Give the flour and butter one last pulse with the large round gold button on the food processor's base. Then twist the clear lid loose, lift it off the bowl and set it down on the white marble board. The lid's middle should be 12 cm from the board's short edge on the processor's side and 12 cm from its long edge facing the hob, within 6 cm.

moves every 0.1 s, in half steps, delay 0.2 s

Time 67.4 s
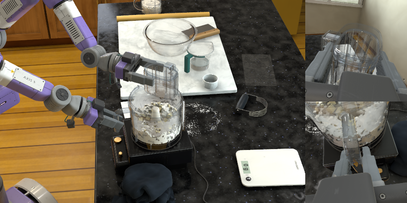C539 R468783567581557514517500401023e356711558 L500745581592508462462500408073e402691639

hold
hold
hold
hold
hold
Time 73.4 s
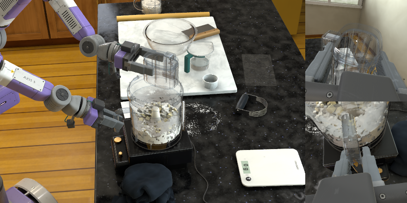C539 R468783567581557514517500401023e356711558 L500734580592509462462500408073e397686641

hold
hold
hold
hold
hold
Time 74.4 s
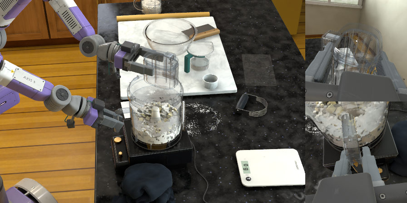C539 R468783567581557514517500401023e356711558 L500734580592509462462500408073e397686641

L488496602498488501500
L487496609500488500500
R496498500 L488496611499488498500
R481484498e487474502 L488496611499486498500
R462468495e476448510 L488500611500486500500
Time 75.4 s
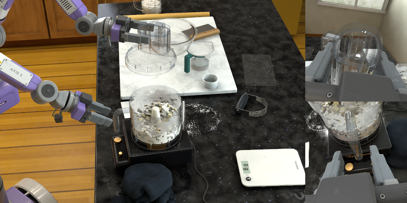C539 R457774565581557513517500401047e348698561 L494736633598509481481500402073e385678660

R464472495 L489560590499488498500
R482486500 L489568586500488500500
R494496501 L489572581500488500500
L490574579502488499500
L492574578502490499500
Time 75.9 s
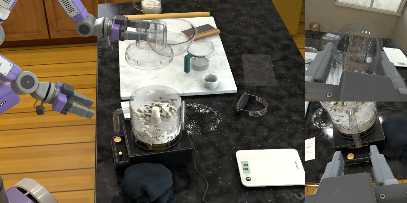C539 R446765563581557513517500401047e338687560 L491750658599509492492500400073e390683664

L490574579500490500500
L488574580500488500500
L490574574500488500500
L492574564500490500500
L492570551
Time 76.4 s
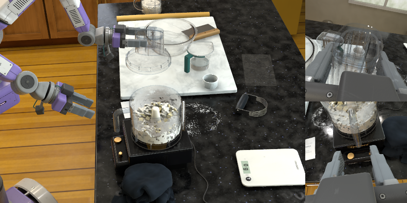C539 R446765563581557514517500401047e338687560 L488770679600509502502500400073e402696669

L493566535499496498500
L495564518
L498562505500498500500
L500548500
L500536500
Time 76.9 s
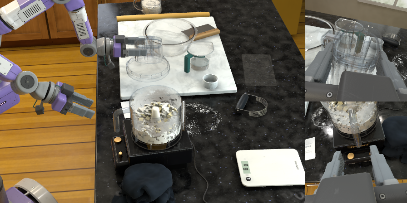C539 R446765563581557514517500401047e338687560 L487789691599509508508500400073e411712673

L498526501
L498518501
L499510498
hold
hold
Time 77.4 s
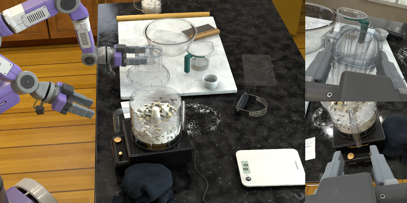C539 R446765563581557514517500401047e338687560 L487799691599509508508500400073e414721674

hold
hold
L502504499498500501521
hold
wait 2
L500502500
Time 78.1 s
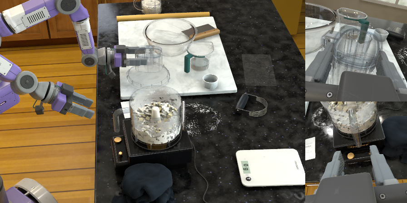C539 R446765563581557514517500401047e338687560 L487799691599508508508500400073e415722674

hold
L494498501
L472492498
L446486495
L426470495
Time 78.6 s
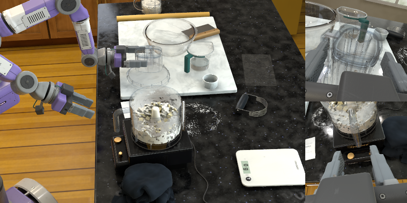C539 R446765563581557514517500401047e338687560 L487800691599509508508500400094e414722674

L417454494
L423440494
L437434494
L453442496
L468458498
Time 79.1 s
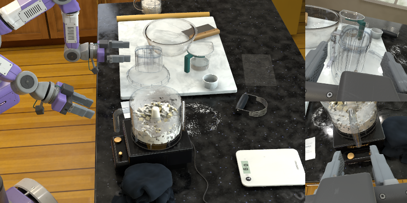C539 R446765563581557514517500401047e338687560 L468790689599509508509500400094e409711676

L484478499
hold
hold
L500500500
hold
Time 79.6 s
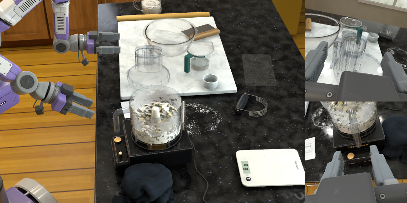C539 R446765563581557514517500401047e338687560 L461781689599509508508500400094e403702676

hold
hold
hold
hold
hold
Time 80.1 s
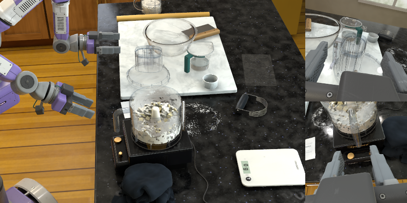C539 R446765563581557514517500401047e338687560 L461781689599509508508500400094e403702676

hold
hold
hold
hold
hold
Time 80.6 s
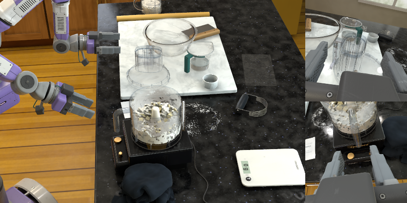C539 R446765563581557514517500401047e338687560 L461781689599509508508500400094e403702676

done
